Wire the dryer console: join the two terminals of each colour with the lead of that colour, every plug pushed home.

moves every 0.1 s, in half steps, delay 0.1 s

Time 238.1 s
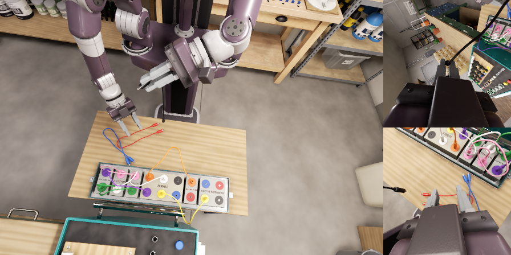C565 R459686328538578450421500439044e442574372 L480596321415544470552576461012e549546400

hold
hold
hold
hold
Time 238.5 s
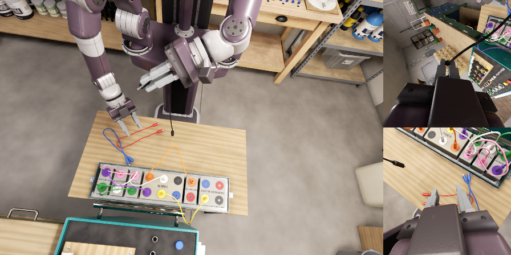C565 R459686328538578450421500439044e442574372 L480596321415544470552576461012e549546400

hold
hold
hold
hold
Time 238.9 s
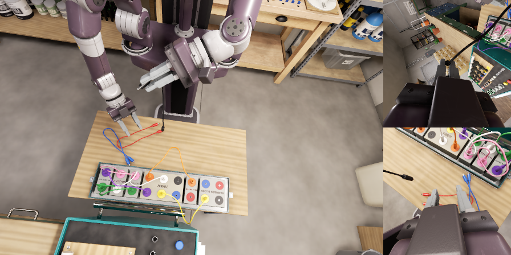C565 R459686328538578450421500439044e442574372 L480596321415544470552576461012e549546400

hold
hold
hold
hold
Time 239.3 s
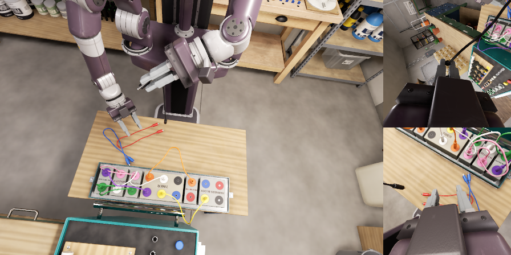C565 R459686328538578450421500439044e442574372 L480596321415544470552576461012e549546400

hold
hold
hold
hold
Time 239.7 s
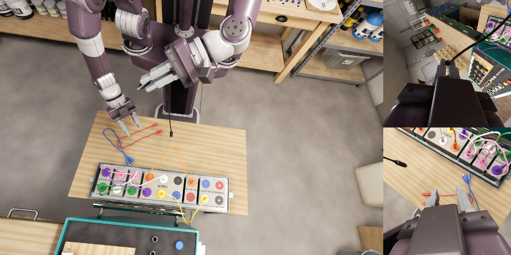C565 R459686328538578450421500439044e442574372 L480596321415544470552576461012e549546400

hold
hold
hold
hold
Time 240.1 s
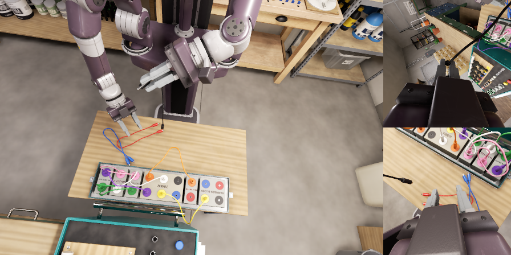C565 R459686328538578450421500439044e442574372 L480596321415544470552576461012e549546400

hold
hold
hold
hold
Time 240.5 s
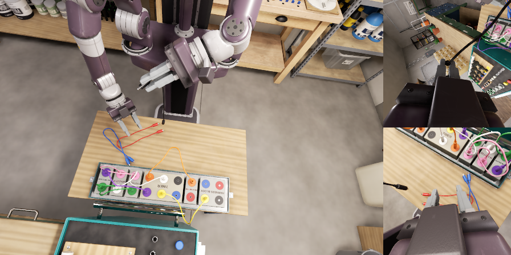C565 R459686328538578450421500439044e442574372 L480596321415544470552576461012e549546400

hold
hold
hold
hold
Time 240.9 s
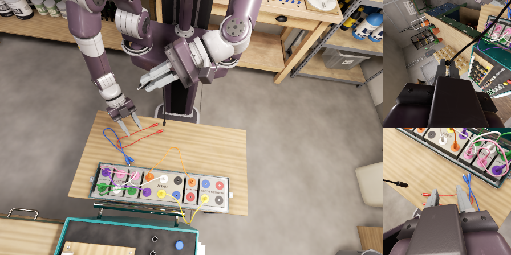C565 R459686328538578450421500439044e442574372 L480596321415544470552576461012e549546400

hold
hold
hold
hold
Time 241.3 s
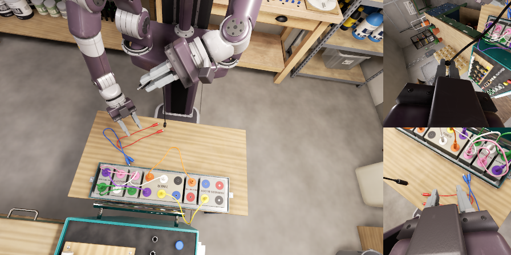C565 R459686328538578450421500439044e442574372 L480596321415544470552576461012e549546400

hold
hold
hold
hold
